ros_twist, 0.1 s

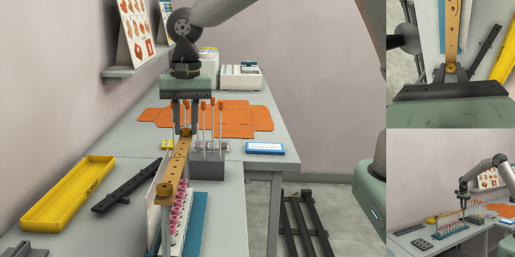R 549 49 176, 0 0 -100, 99 12 0, 25. Camera 451 894 442, 9 -95 -30, -100 -9 0

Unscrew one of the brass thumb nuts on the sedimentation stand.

twist: {linear: {x: 0.000, y: -0.005, z: 0.000}, angular: {x: 0.00, y: 0.00, z: 2.02}}
gripper: {position: 0.000}
